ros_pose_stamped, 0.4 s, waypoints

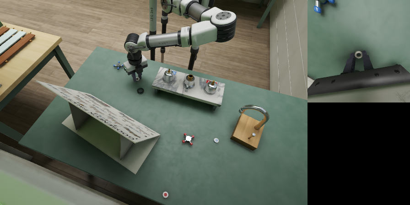R 582 -75 16, 0 -1 -100, -80 60 -1, 22. Base. Camera 1125 220 719, -51 -19 -84, -34 94 0
pose: {position: {x: 0.5819, y: -0.0752, z: 0.0157}, orientation: {x: -0.448, y: 0.894, z: -0.003, w: 0.000}}
gripper: {position: 0.0223}
base: {forward: 0.0000, left: 0.0000, turn_left: 0.000}

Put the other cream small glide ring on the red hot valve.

pose: {position: {x: 0.5819, y: -0.0576, z: 0.0838}, orientation: {x: -0.482, y: 0.876, z: -0.004, w: 0.002}}
gripper: {position: 0.0000}
base: {forward: 0.0001, left: 0.0001, turn_left: 0.000}
